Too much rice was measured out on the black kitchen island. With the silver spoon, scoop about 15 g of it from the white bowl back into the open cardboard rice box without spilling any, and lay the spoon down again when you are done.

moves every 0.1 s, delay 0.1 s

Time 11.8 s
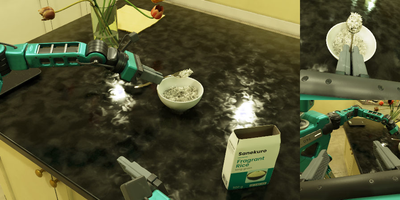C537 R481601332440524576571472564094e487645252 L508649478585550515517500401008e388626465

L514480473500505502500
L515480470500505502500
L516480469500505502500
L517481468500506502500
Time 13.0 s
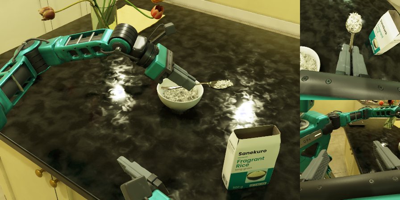C537 R481601332440524576571472564094e487645252 L529628438581558493491500400008e417623463

L514494468500506502500
L514495469500506502500
L514496469500506502500
L513498470501505502500
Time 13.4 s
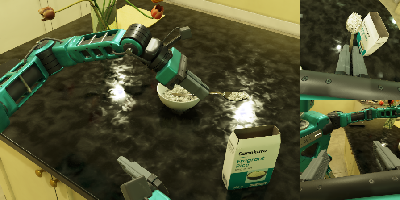C537 R481601332440524576571472564094e487645252 L536626424578561486482500402008e429620460

L513501470501505502500
L512504473500505502500e518493489
L509505479500505501500e513497492
L505504487500503501500e510500494
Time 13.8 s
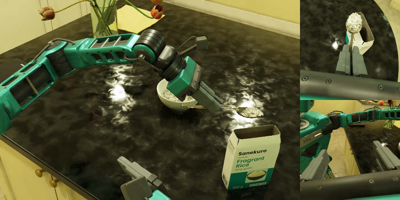C537 R481601332440524576571472564094e487645252 L541627412574564480475500403008e439618455

L502503494e505500497
L501501498
hold
hold
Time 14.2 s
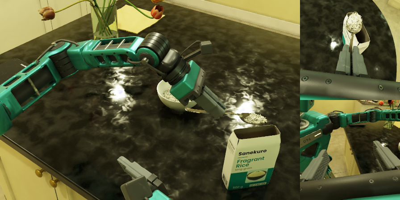C537 R481601332440524576571472564094e487645252 L542628409573565479473500404008e441618453

hold
hold
hold
hold
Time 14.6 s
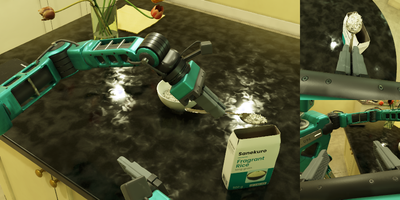C537 R481601332440524576571472564094e487645252 L542628409574565479473500404008e441618453

L500499500501500500500
L500500499503501500500
L500500499506501500500
L501500499511501500500
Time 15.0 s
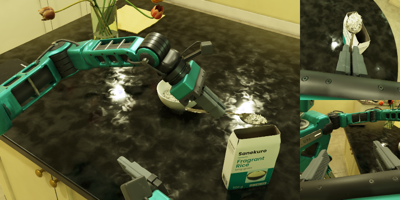C537 R481601332440524576571472564094e487645252 L542628409573565481472503404008e441618453

L501499498516501501500
L501498498518501501500
L501498499518501500500
L501498500518502500500
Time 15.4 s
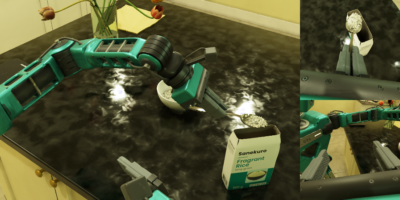C537 R481601332440524576571472564094e487645252 L543627408572569496471525408008e445614450

L501498500517502501500
L501497500517502501500
L501497499518503501500
L501496498518504500500
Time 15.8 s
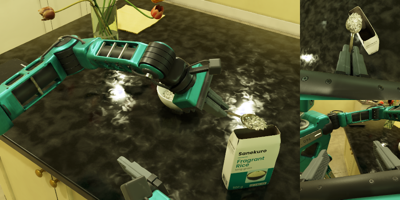C537 R481601332440524576571472564094e487645252 L543626408571569510468545417008e448610446

L501496498517504500500
L501495498517504501500
L501496498517504501500
L502496498517504501500e504489491
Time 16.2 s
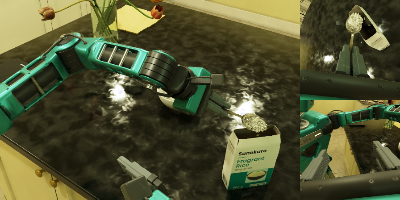C537 R481601332440524576571472564094e487645252 L544624407572565525462567436008e451607442

L502496498517505501500
L502495497516506501500
L502496498516506501500
L502496498516506501500
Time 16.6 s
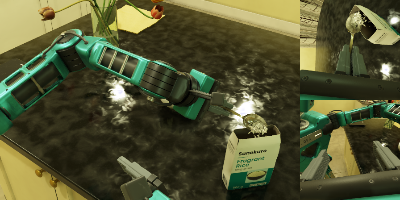C537 R481601332440524576571472564094e487645252 L545623407573559534457579456008e453603439

L501496498514505501500
L501497499510504500500
L501499499506503500500
hold
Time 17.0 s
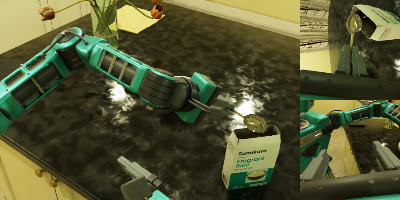C537 R481601332440524576571472564094e487645252 L545621406575552540453585477008e454601437

hold
L499499500499499500500
L499498500497498500500
L499497501492497499500
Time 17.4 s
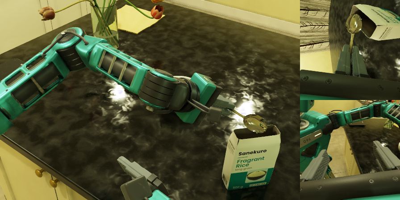C537 R481601332440524576571472564094e487645252 L545621406575552541453585477008e454601437

L499495502487496499500
L498494503485495499500
L497494504485494499500
L494496509486494500500
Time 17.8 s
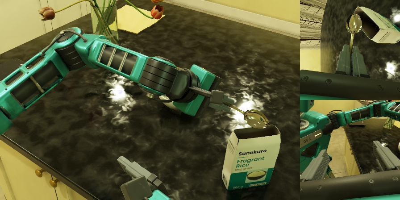C537 R481601332440524576571472564094e487645252 L544619407573558535456580458008e453601438

L491498516488495502500
L486501525490496503500
L482503532490497504500
L478505538489496505500
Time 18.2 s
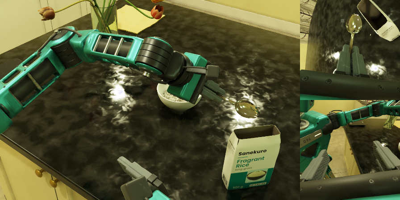C537 R481601332440524576571472564094e487645252 L540618413570565530458571443008e449603443

L476507541488495506500
L475509543488495506500
L475511544488495506500
L476512542488495506500e472509517
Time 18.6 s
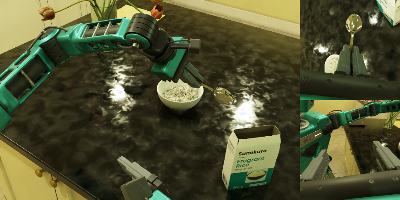C537 R481601332440524577571472564094e487645252 L529622433561576520457554428008e437608453

L477512539489495506500
L478512537490496506500
L479513536490496505500
L480514536490495505500
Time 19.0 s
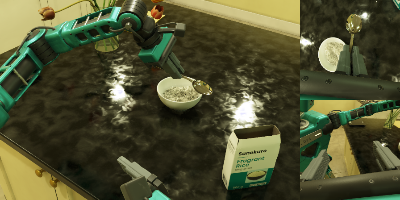C537 R481601332440524577571472564094e487645252 L518627450553584511458537417008e426612460

L480514535491495505500
L480515534491496505500
L480515535491496505500
L480516536490495505500
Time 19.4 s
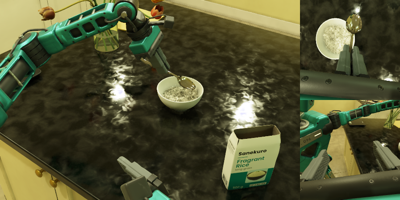C537 R481601332440524576571472564094e487645252 L510633464548588502461523411008e418617463

L480517535491495505500
L481516532492495504500
L483514528492496504500
L488510521494497503500
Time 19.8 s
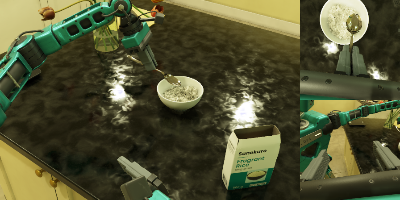C537 R481601332440524577571472564094e487645252 L501641480541591492468506405008e414619464

L493507513497498502500
L497503505
L499501501
hold
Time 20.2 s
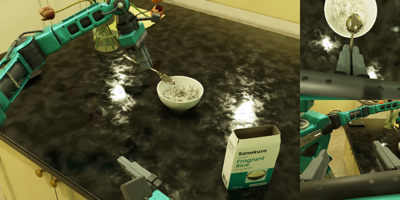C537 R481601332440524576571472564094e487645252 L498644485539591488470501405008e413620464

hold
L501503500501500504500
L502506500503500508500
L504509499504500511500
L504512499505499513500
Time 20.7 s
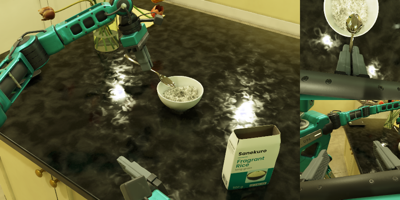C537 R481601332440524576571472564094e487645252 L498645485535593489470500405008e416619463

L504513499504499512500
L505513499503500509500
L504513499502500505500e507497496
L504512498501500501500e500499499
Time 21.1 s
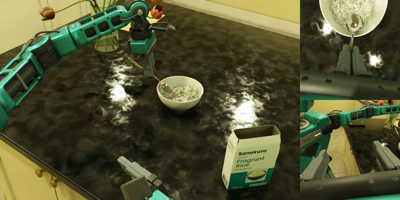C537 R481601332440524576571472564094e487645252 L500650485518598495470501404008e425618461

L505509497500500498500e498503501
L507509497499500497500
L508508497498500495500
L508507496497500493500
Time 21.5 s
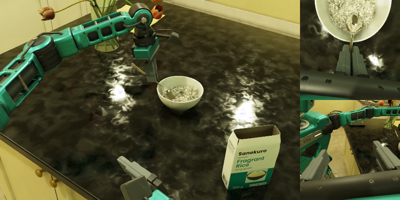C537 R481601332440524576571472564094e487645252 L502655483518598496470501405008e426618461

L508504495498500495500
L510502495499500497500
L512500494
L511500495
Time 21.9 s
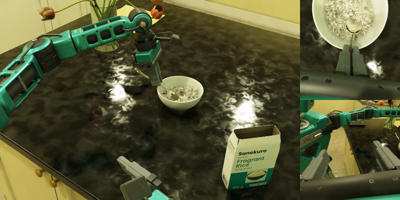C537 R481601332440524576571472564094e487645252 L506657482525597493471501404008e425620461

L511500495499500498500
L510500496499500496500
L507499498498500493500
L504499499497500490500
